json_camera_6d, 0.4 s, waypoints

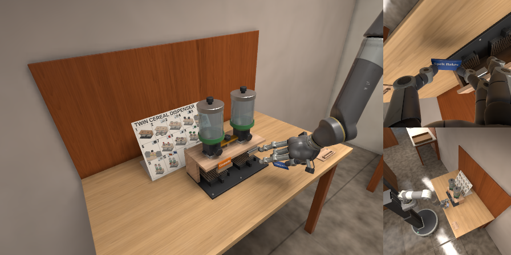R 394 146 857, -25 50 83, -95 -28 -12, 43, tips 0 -34 176, 30 99 175, 0 33 179, -30 95 177. Base. Camera 678, -8 -87 -48
{"arm": {"position": [0.394, 0.146, 0.857], "rotation": [-0.172, 0.817, -0.550, -0.953, -0.279, -0.115], "gripper": 0.043, "thumb": [0.000, -0.034, 0.176], "index": [0.030, 0.099, 0.175], "middle": [0.000, 0.033, 0.179], "ring": [-0.030, 0.095, 0.177]}, "base": [0.000, 0.000, 0.000]}

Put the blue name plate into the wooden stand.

{"arm": {"position": [0.389, 0.135, 0.842], "rotation": [-0.548, 0.655, -0.521, -0.787, -0.615, 0.055], "gripper": 0.028, "thumb": [0.000, -0.024, 0.173], "index": [0.030, 0.095, 0.176], "middle": [0.000, 0.015, 0.174], "ring": [-0.030, 0.094, 0.177]}, "base": [0.000, 0.000, 0.000]}
